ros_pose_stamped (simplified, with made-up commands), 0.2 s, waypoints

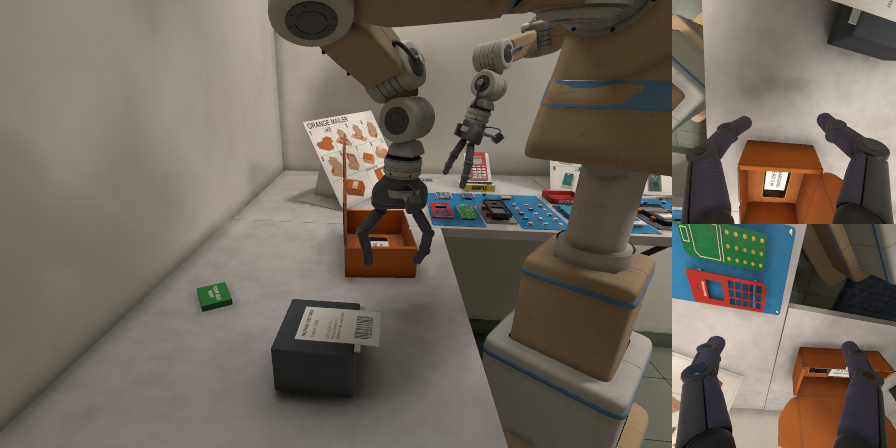R 367 -112 145, 17 22 -96, -73 68 2, 126, tips 0 -74 146, 0 74 147. L 231 317 107, 3 3 -100, 58 81 4, 73, tips 0 45 146, 0 -44 147. Base. Camera -129 795 412, 67 -64 -38, -69 -72 -1
right_pose: {position: {x: 0.3667, y: -0.1119, z: 0.1454}, orientation: {x: -0.396, y: 0.908, z: 0.066, w: 0.121}}
right_gripper: {position: 0.1261}
right_thumb: {thumb_x: 0.0000, thumb_y: -0.0742, thumb_z: 0.1460}
right_index: {index_x: 0.0000, index_y: 0.0737, index_z: 0.1468}
left_pose: {position: {x: 0.2314, y: 0.3169, z: 0.1072}, orientation: {x: 0.307, y: 0.951, z: 0.020, w: 0.008}}
left_gripper: {position: 0.0729}
left_thumb: {thumb_x: 0.0000, thumb_y: 0.0452, thumb_z: 0.1460}
left_index: {index_x: 0.0000, index_y: -0.0444, index_z: 0.1467}
base: {forward: 0.0000, left: 0.0000, turn_left: 0.000}

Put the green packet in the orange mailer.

right_pose: {position: {x: 0.3662, y: -0.1105, z: 0.1456}, orientation: {x: -0.396, y: 0.908, z: 0.066, w: 0.121}}
right_index: {index_x: 0.0000, index_y: 0.0732, index_z: 0.1470}
left_pose: {position: {x: 0.2627, y: 0.3551, z: 0.1015}, orientation: {x: 0.283, y: 0.958, z: 0.014, w: 0.051}}
left_gripper: {position: 0.0734}
left_thumb: {thumb_x: 0.0000, thumb_y: 0.0454, thumb_z: 0.1460}
left_index: {index_x: 0.0000, index_y: -0.0445, index_z: 0.1464}
